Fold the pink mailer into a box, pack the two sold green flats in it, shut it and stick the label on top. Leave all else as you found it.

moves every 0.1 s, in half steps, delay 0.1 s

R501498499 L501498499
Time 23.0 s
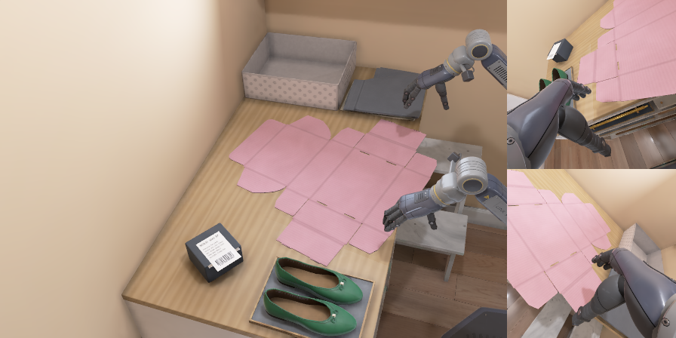C543 R608751577500600499403500522096t515488623i521606624m504606625r487607622l472604602e690752569 L576770476500600500598500478096t515512623i521394624m504394625r487393622l472396602e655772456

B502497499
B509489496
B517478492
L499502504 B525467488
B530459486
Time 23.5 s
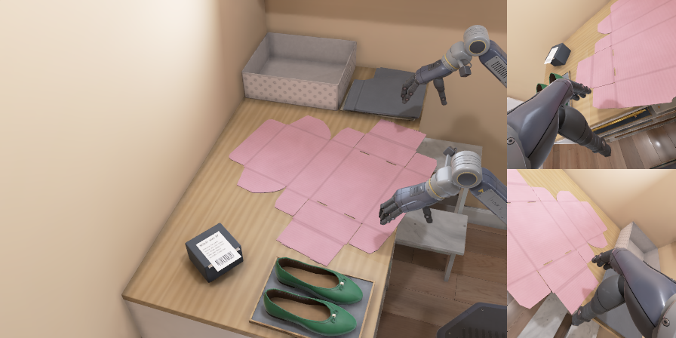C543 R607750584500600500403500524096t515488623i521606624m504606625r487607622l472604602e689752574 L574770484500600501597500476096t515512623i521394624m504394625r487393622l472396602e653772462

B534453484
R501500499 B536451483
B537451483
B534454484
B530460485
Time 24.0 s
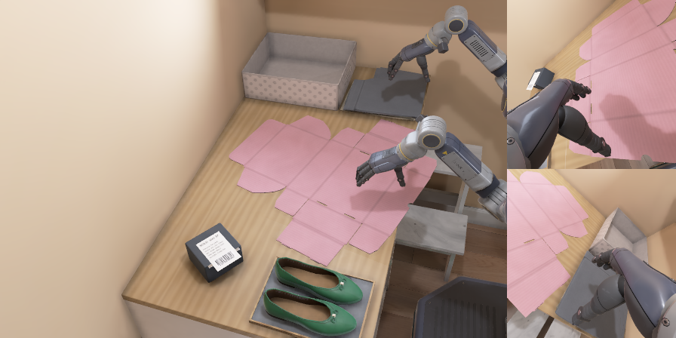C543 R603751623500600499405500531096t515488623i521606624m504606625r487607622l472604602e684752608 L563770525500600500595500470096t515512623i521394624m504394625r487393622l472396602e640772498

B524468488
B518477492
B509487496
hold
hold
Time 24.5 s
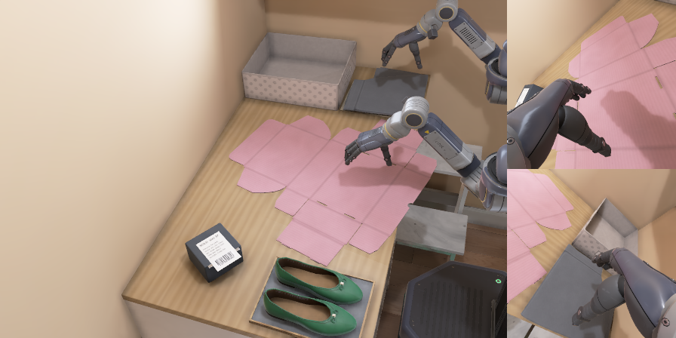C543 R602751637500600499406500533096t515488623i521606624m504606625r487607622l472604602e683752620 L560770541500600500595500467096t515512623i521394624m504394625r487393622l472396602e636772512

hold
hold
hold
hold
hold
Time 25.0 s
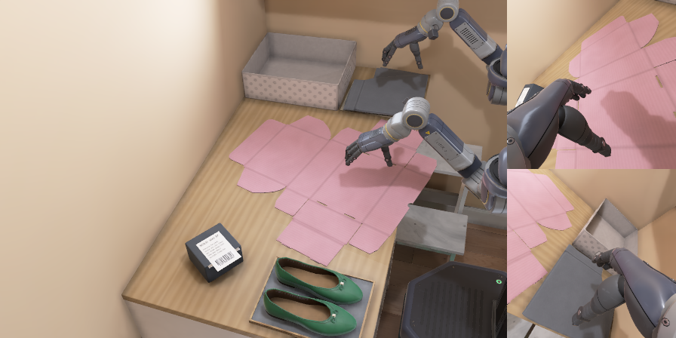C543 R602751637500600499406500533096t515488623i521606624m504606625r487607622l472604602e683752620 L560770540500600500595500467096t515512623i521394624m504394625r487393622l472396602e636772512

hold
hold
hold
R501494498 L501494498
R501482498e500484500 L501482498e500482500
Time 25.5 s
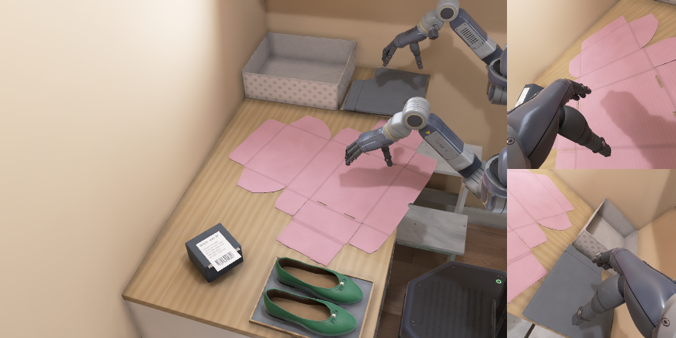C543 R603751636500600499406500533096t515488623i521606624m504606625r487607622l472604602e683752620 L560770540500600500595500467096t515512623i521394624m504394625r487393622l472396602e636772512

R500466497e500468500 L500468497e501466498
R501460496e501462498 L501462496e500462497
R501468496e501470498 L503468497e500470497
R501482498 L501482498e500482500
hold
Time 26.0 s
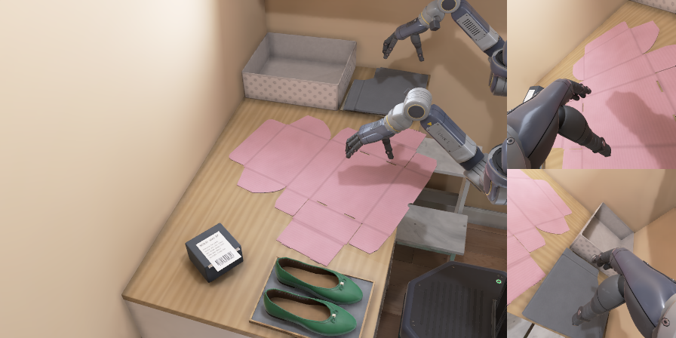C543 R602743636500600500406500533096t515488623i521606624m504606625r487607622l472604602e683744620 L560762540500600500595500467096t515512623i521394624m504394625r487393622l472396602e636765512

hold
R503498497
hold
E501500
E514500
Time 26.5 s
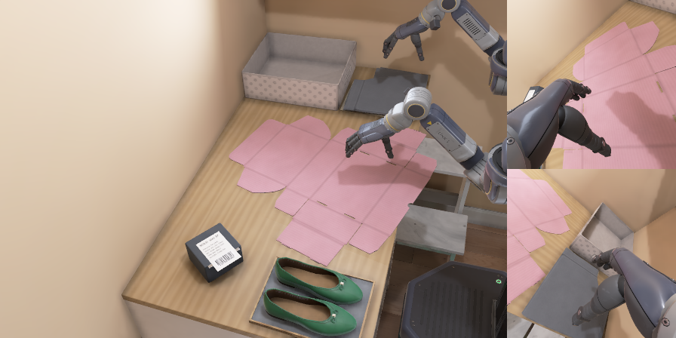C543 R603743636500600499406500533096t515488623i521606624m504606625r487607622l472604602e683744620 L560762540500600500595500467096t515512623i521394624m504394625r487393622l472396602e636764512

E542501
E574501
E596502
E600502
E582502
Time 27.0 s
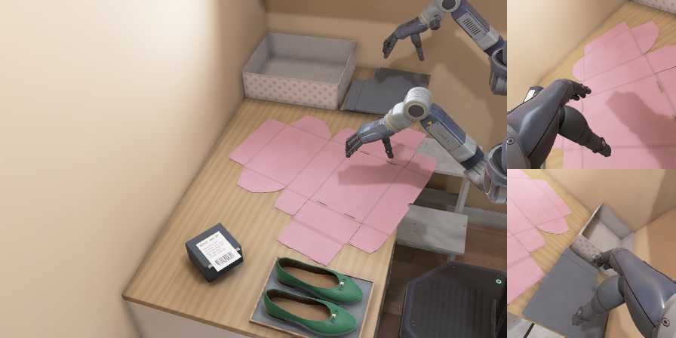C543 R603743636500600499406500533096t515488623i521606624m504606625r487607622l472604602e683744620 L560762540500600500595500467096t515512623i521394624m504394625r487393622l472396602e636764512

R501498497
hold
hold
hold
hold
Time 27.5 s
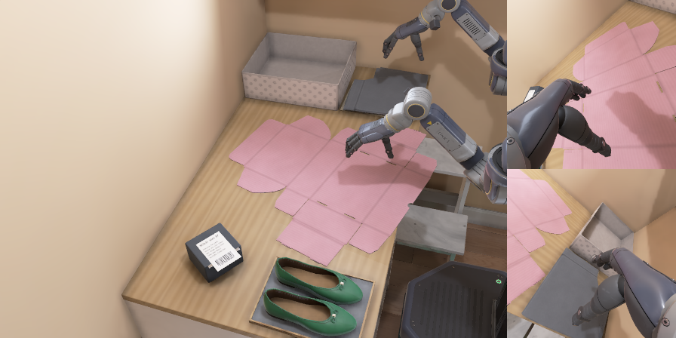C543 R603743637500600499406500533096t515488623i521606624m504606625r487607622l472604602e683744620 L560762540500600500595500467096t515512623i521394624m504394625r487393622l472396602e636764512

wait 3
Li499500500m500510500r500504501
Li497500500m500534493r500524499l501512505
Li495500500m501555471r501558481l504543504
Li495500500m502550457r502560455l507563481
Lm502528461r503539449l506551456
Ll503523456
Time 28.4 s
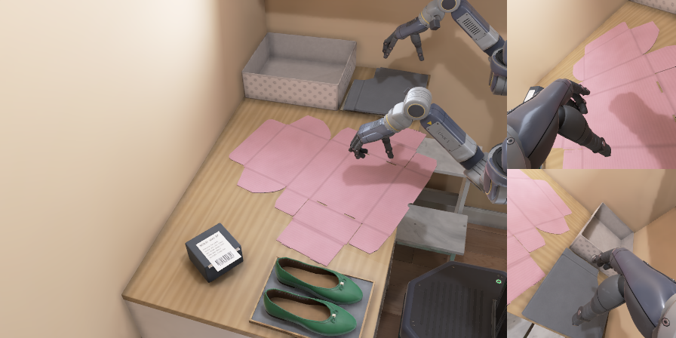C543 R603743637500600499406500533096t515488623i521606624m504606625r487607622l472604602e683744620 L560762540500600500595500467073t515512623i516395624m505453591r489456592l477451597e636764512

Lm501503492
Lm500500495l500500494
Lr500499497l500499497
Rm500499500 Lm500499497r500500498l501500498
Ri498500500m500488501r500494501l500499500 Lr500500498
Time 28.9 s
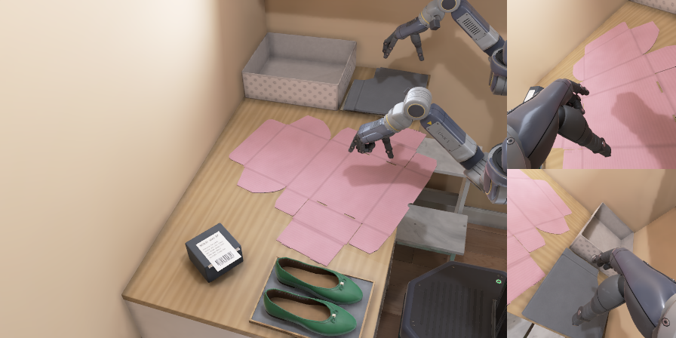C543 R603743637500600499406500533096t515488623i521606624m504606625r487607622l472604602e683744620 L560762540500600500595500467072t515512623i515395624m506456575r490460568l478461561e636764512

Ri496500500m500457488r500467498l502482507 Lr500500499l500500499
Ri495500500m502442464r502438474l505451500
Rm502455454r502444453l507437475
Ri498500500m502479465r503468451l505455455
Rl503483458
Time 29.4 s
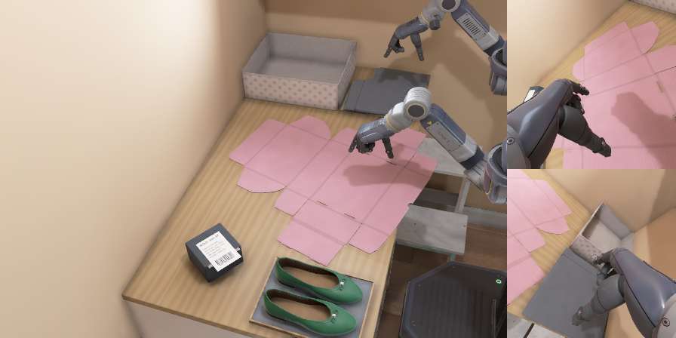C543 R603743637500600499406500533073t515488623i516605624m505548594r489547598l476556603e683744620 L560762540500600500595500467072t515512623i515395624m506456574r490460566l478461560e636764512

Rm500498493r500499490l500499479
Rm500500495l501500496
Rr501500498l501500498
hold
Rr500500498 L498496501503502501500
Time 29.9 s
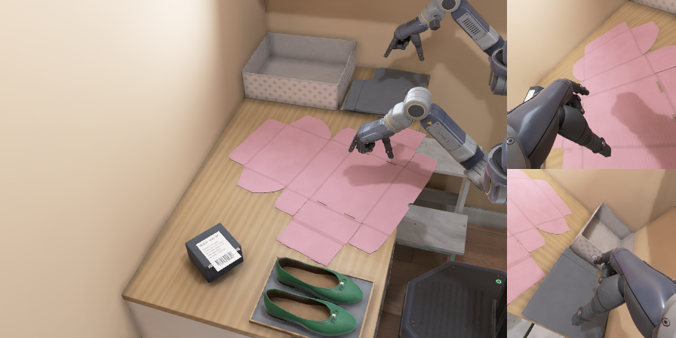C543 R603743637500600499406500533072t515488623i516605624m506544574r490539569l479538561e683744620 L560762540500600500595500467072t515512623i515395624m506456574r490460566l478461560e636764512

Rr500500498 L494490508503506503500e489500504
Rl500501499 L488482515506508504500e479500505
Rr500501499 L482476521506512506500e473498507
Rr500501499 L480470528509516507500e467496508
L477464531510518509500e460496508
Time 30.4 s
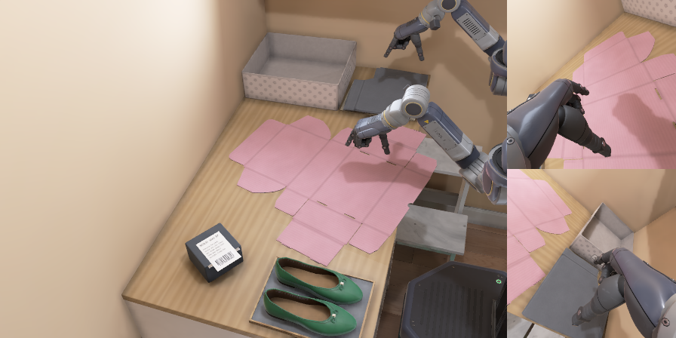C543 R603743637500600499406500533072t515488623i516605624m506544574r490540567l479539559e683744620 L556758545496600505592505460072t515512623i515395624m506456574r490460566l478461560e630764513

L472458535511522513500e451496506
L469452538512524515500e444496505
L468446537512528517500e437496503
L468444537511530519500e432494499
L468444535507532521500e428494494
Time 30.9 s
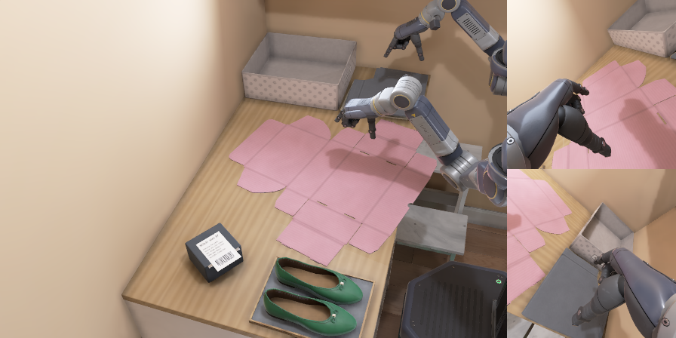C543 R603743637500600499406500533072t515488623i516605624m506544574r490540566l479539559e683744620 L548745556485598516578521442072t515512623i515395624m506456574r490460566l478461560e614762514

L466446531506532523500e421494486
L467450526504534524500e419494480
L469456521502536523500e416492472
L469464515497536522500e413492465
L469474509495534521500e415492456
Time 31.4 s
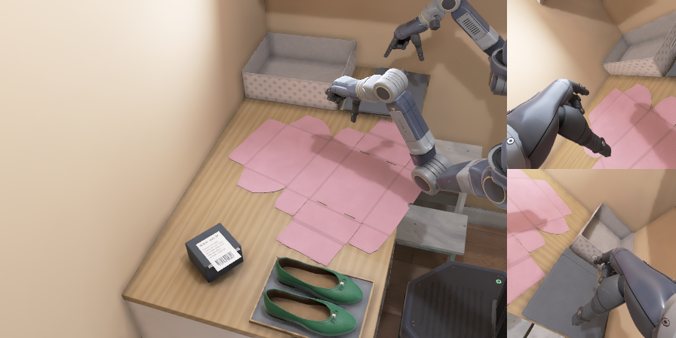C543 R603743637500600499406500533072t515488623i516605624m506544574r490540566l479539559e683744620 L539733564473593524553536423072t515512623i515395624m506456574r490460566l478461560e596761510

L469486502492534520500e416492447
L469500492491534516500e419490437
L469512483488534513500e424490429
L468522475486532509500e430488423
L467534465486528503500e437488418
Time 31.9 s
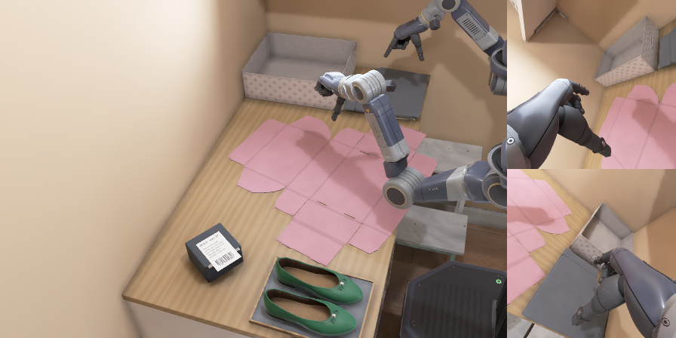C543 R602743637500600499406500533072t515488623i516605624m506544574r490540566l479539559e683744620 L530730564465590525519534408072t515512623i515395624m506456574r490460566l478461560e574758495

L465542455487526498500e445488416
L466546446486522496500e454486412
L468550439487520492500e462486410
L470552434490516489500e471486411
L473552429491512486500e478486412
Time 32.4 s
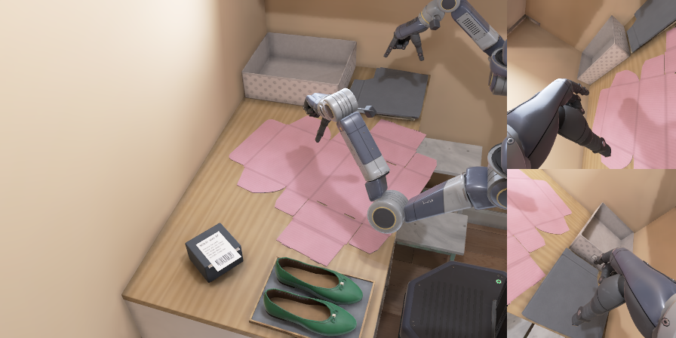C543 R603743636500600499406500533072t515488623i516605624m506544574r490540566l479539559e683744620 L520744550473594519496519402072t515512623i515395624m506456574r490460566l478461560e558754467

L474550426494510483500e485486416
L478546425496508482500e492488422
L480542426497504484500e496486427
L484538429498502484500e500488434
L486532435501500485500e505490441
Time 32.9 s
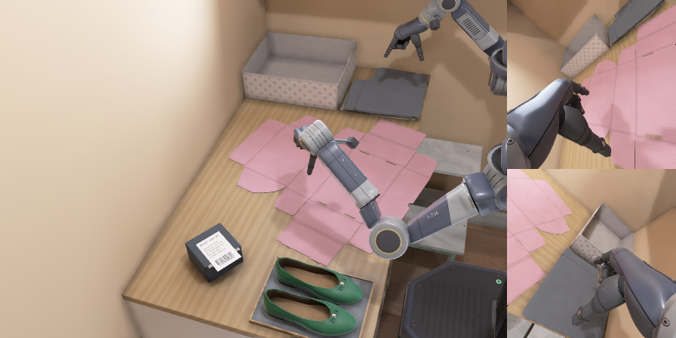C543 R602743636500600499406500533072t515488623i516605624m506544574r490540566l479539559e684744620 L514758531488598516492515401072t515512623i515395624m506456574r490460566l478461560e557750445

L490528440502498487500e505490449
L492524448502498487500e506490458
L494518458500498489500e505492466
L494512466502498493500e504494475
L498508475501498496500e504496482
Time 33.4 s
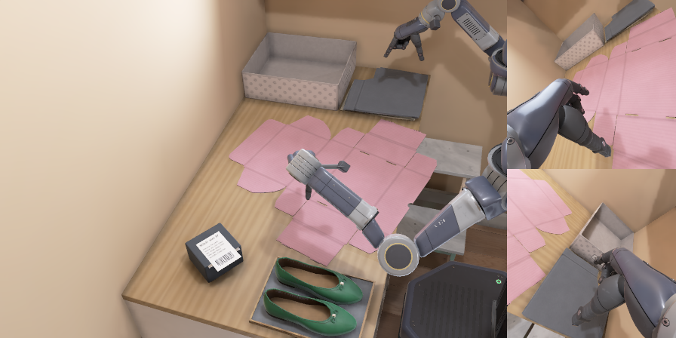C543 R603743636500600499406500533072t515488623i516605624m506544574r490540566l479539559e683744620 L511764518499599517495517402072t515512623i515395624m506456574r490460566l478461560e558749435

L502504487e503496490
hold
L501500497
hold
hold
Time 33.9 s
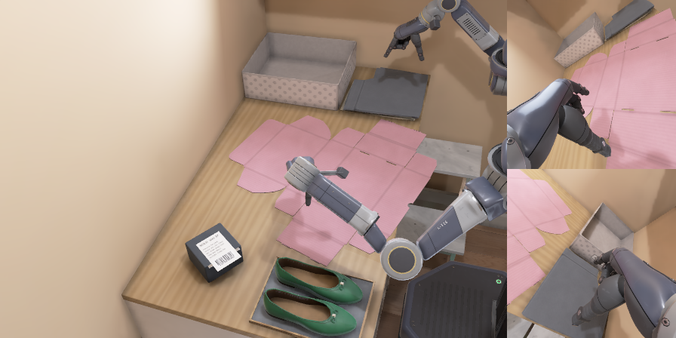C543 R603743636500600499406500533072t515488623i516605624m506544574r490540566l479539559e684744619 L511766515500599517496517402072t515512623i515395624m506456574r490460566l478461560e559748432

L502498499
hold
hold
L504496499
hold
L503498497502500499500
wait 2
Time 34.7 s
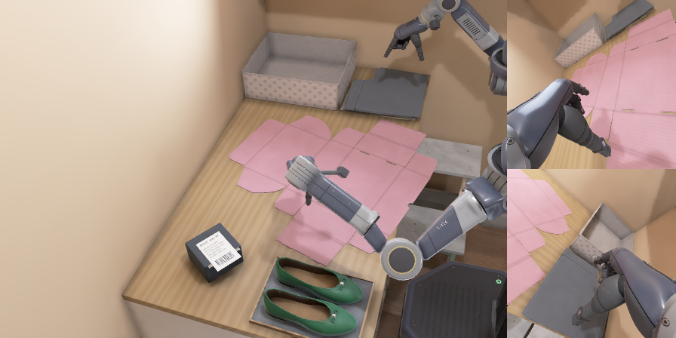C543 R602743636500600499406500533072t515488623i516605624m506544574r490540566l479539559e684744619 L511765515501598517496517402072t515512623i515395624m506456574r490460566l478461560e559748432

hold
hold
R488500485503490503500t500507501i500493501 L494500500499500504500t500493502i500513502
R474502473508482504500t500512501i500489501 L488502502499500509500t500488501i500517498
R469502471510478505500t500512501i500488501 L486504503500500511500t500489501i500516496
R469502471508478506500t500511498i499486492 L485504501500500511500t500490499i500512487
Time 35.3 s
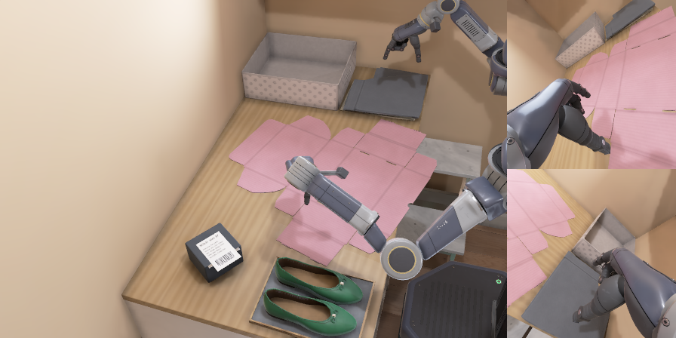C543 R600743634498600502404498527062t515494624i516598625m506544574r490540566l479539559e682745620 L510765515498598517496517402060t515506625i515406625m506456574r490460566l478461560e559748433

R469506471508478506500t500511492i500486486 L487504500501500510500t500491495i501512485
R469508471508478506500t500513484i500487484 L488506502502500512500t500489488i501511488
R469508471508478506500t500510484i501490489 L486508503500500513500t500488483i501510494
R469508473508478506500t501511489i501490495 L486508503500500511500t500490487i501509499
R469512473508478506500t501512496i501491499 L486510503500500511500t501489493i501505500
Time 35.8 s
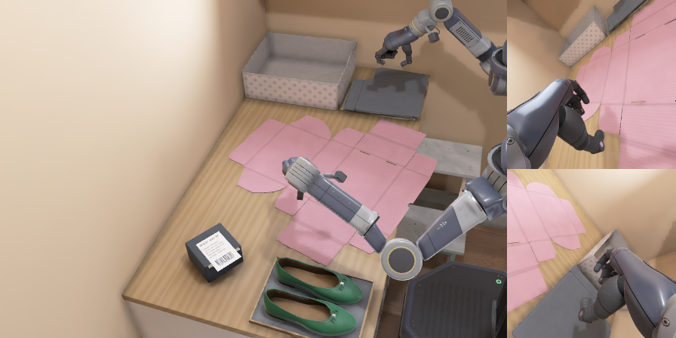C543 R589745626492599510400491503030t516515609i516575608m506544574r490540566l479539559e676749620 L505768516487598517493517402030t516486611i517427608m506456574r490460566l478461560e559749433

R469516473508478506500t501510499i500495500e487512498 L484514503501500510500t501489497i500504500
R469518473510478505500t500503500i500497500 L486516503501500510500t500498499i500503499r500500499
R469518473509478507500t500499500 L484518503500500511500t500496498i501509497m500500498r500500497l501499498
R467522473509478507500t500498500 L484520503500500511500t501500500i500501500m499500500r499500500l501500500
R467528473508478506500t500501500 L486522503501500510500t501497500i500498501m500500501r500500501
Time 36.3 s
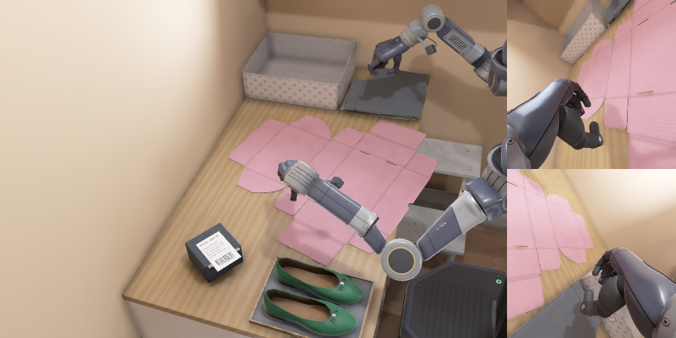C543 R580750619484597516403487482017t517523607i517568608m506544574r490540566l479539559e672753619 L500772517477596517492516402015t516477606i518436606m506456573r490460565l479461559e560752435

R467534473508478506500t500502499i500496499m500500499r500500499 L489524504501500508500t501498501m500500501l500500501
R467538473508478506500t500503500i500499500m501500500r499500500 L489526504500500506500
R468544475508480506500t501502499i501497499r500500499 L489526504500500506500t500499500
R469552477508480506500t501501500i500501500m500500501r500500501e490526484 L491526503500500506500e501506504
R470558481508482504500e493526481 L492526503e501504504
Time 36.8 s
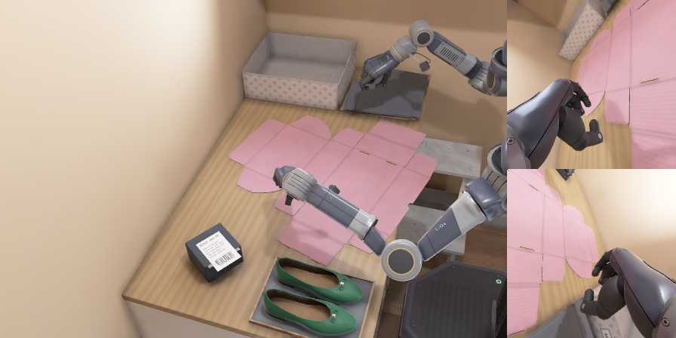C543 R570761613476595519409485461013t517526606i518566607m507544574r490540566l479539559e668760615 L496779519471594518491516402014t517474607i518433608m506456574r490460566l479461560e561754436

R476560485508484504500e494530477 L492526501501500504500e502506506
R479562488506488504500e497532473 L494528502501500504500
R482564491503490503500e499530473 L495528504
R485566495503492503500e501528472 L495528504499500503500
R489566498503494501500 L497528503
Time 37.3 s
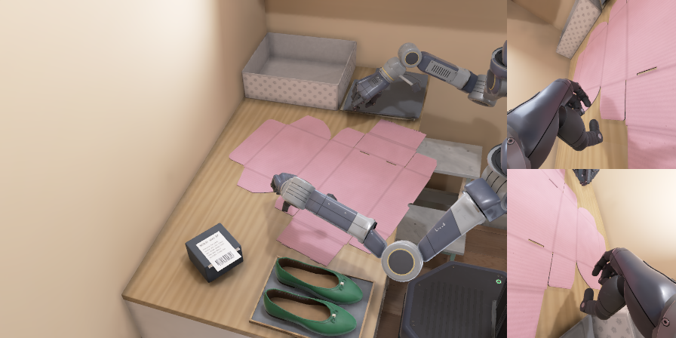C543 R564777610471593521415484450014t518526606i517567607m506543574r490540567l479539559e668767609 L493786520469593518490516402014t517474606i518433608m506456574r490460566l479461560e562756437

R491566499 L496528501
R494562500 L496524501
R498538501501500502500 L500516500
R502512499
hold
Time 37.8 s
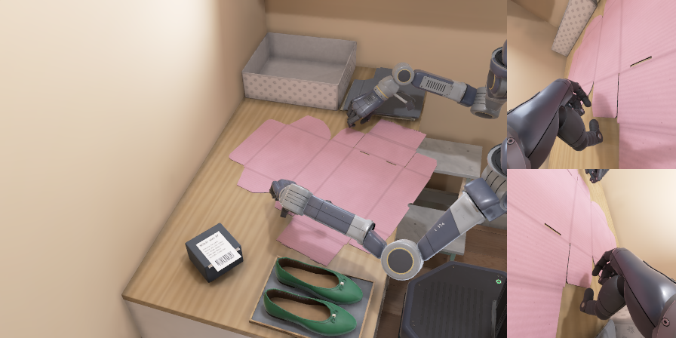C543 R561793610469593521417484447014t518526606i517567607m506543574r490540567l479539559e669774602 L492793521468593518490515402014t517474606i518433608m506456574r490460566l479461560e563758439

hold
hold
hold
R502496499
hold
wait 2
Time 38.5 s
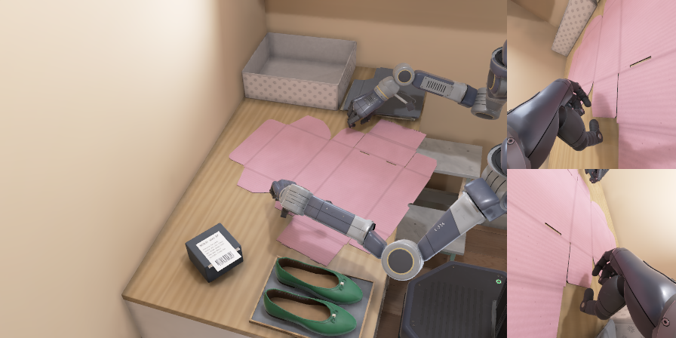C543 R561793610469593521417484447014t518526606i517567607m506543574r490540567l479539559e669774602 L492793521468593518490515402014t517474606i518433608m506456574r490460566l479461560e563758439

R501518497 L499518498
R499536496 L499536496
R499540496 L499540498
R499532498 L502532499
R502518499 L502518499
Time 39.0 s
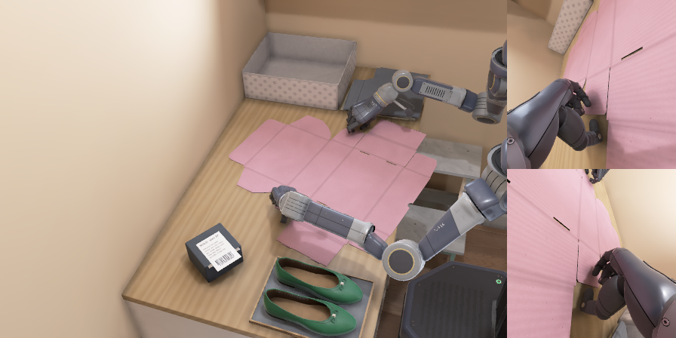C543 R561800609469593521417484447014t517526606i517567607m506543574r490540567l479539559e669776599 L492799521468593518490515402014t517473605i518433608m506456574r490460566l479461560e564760440

hold
Lt502502502
Rt502498503
R497508499 L503514501t503502503
R494506494t502497504 L506512506
R490504489 L510508511t503503504i499500501
